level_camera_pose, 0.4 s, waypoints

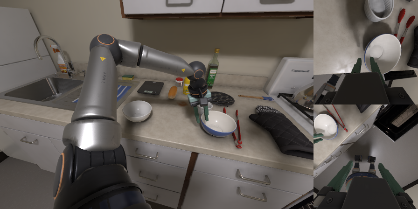R 309 122 116, 0 100 0, 52 0 -85, 80. L 203 353 411, 31 95 1, 95 -31 3, 26. Camera 1343, 0 55 83, 100 0 0
R577531279500600500552500415080 L551588353531595501595469503026

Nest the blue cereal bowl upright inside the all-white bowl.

L552592353531595500595469502026
